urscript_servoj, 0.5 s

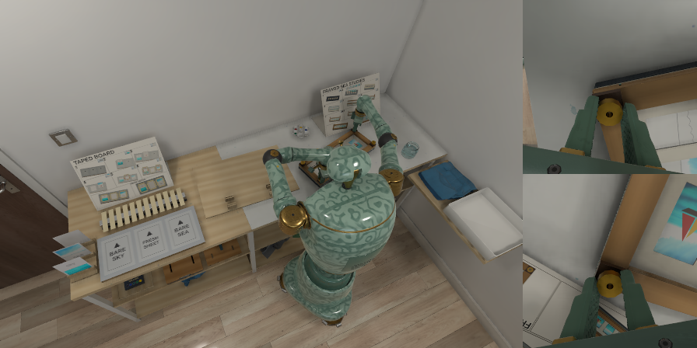R joints 84 42 -52 45 104 -121 -10, 621 -471 63, 0 0 -100, -75 66 0, 23. L joints 106 -3 -100 102 121 -95 33, 361 -84 62, 0 1 -100, 98 -18 0, 24. Torso joints 247. Base. Camera -354 544 1382, 54 -21 -82, -37 -93 -1
servoj([1.4622, 0.7260, -0.9102, 0.7937, 1.8126, -2.1185, -0.1673]) # right
rq_move(201) # right
servoj([1.8582, -0.0581, -1.7496, 1.7784, 2.1136, -1.6560, 0.5707]) # left
rq_move(199) # left
set_torso([0.247])
set_base([0.000, 0.000, 0.0000])

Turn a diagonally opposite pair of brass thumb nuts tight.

servoj([1.5014, 0.7464, -1.0312, 0.7954, 1.8691, -2.0557, 0.9855]) # right
rq_move(255) # right
servoj([1.6827, -0.0420, -1.6032, 1.7768, 2.0885, -1.9071, -0.4610]) # left
rq_move(255) # left
set_torso([0.248])
set_base([0.000, 0.000, -0.0001])
